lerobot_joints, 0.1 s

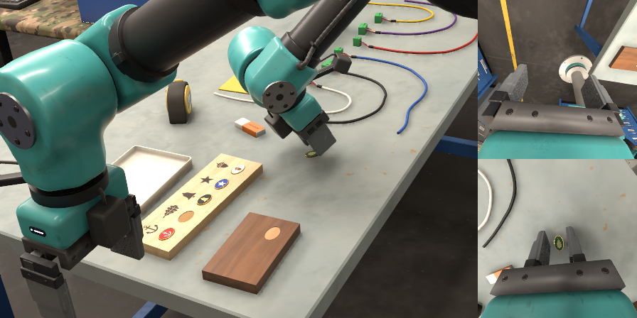R joints -16 59 86 -37 73 -14, 657 -144 848, -29 -40 -87, -82 57 1, 30. L joints 6 30 92 -24 58 6, 629 419 1004, 0 0 -100, 0 -100 0, 94. Camera 198 801 1452, 47 -72 -52, -86 -50 -9
{"right_j1.pos": -15.5, "right_j2.pos": 58.5, "right_j3.pos": 86.2, "right_j4.pos": -36.6, "right_j5.pos": 73.2, "right_j6.pos": -13.6, "right_grip.pos": 32, "left_j1.pos": 6.4, "left_j2.pos": 30.1, "left_j3.pos": 92.2, "left_j4.pos": -23.8, "left_j5.pos": 57.5, "left_j6.pos": 6.4, "left_grip.pos": 100}

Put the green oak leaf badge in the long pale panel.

{"right_j1.pos": -15.2, "right_j2.pos": 59.0, "right_j3.pos": 86.4, "right_j4.pos": -37.0, "right_j5.pos": 72.5, "right_j6.pos": -13.3, "right_grip.pos": 32, "left_j1.pos": 6.4, "left_j2.pos": 30.1, "left_j3.pos": 92.3, "left_j4.pos": -23.8, "left_j5.pos": 57.5, "left_j6.pos": 6.4, "left_grip.pos": 100}
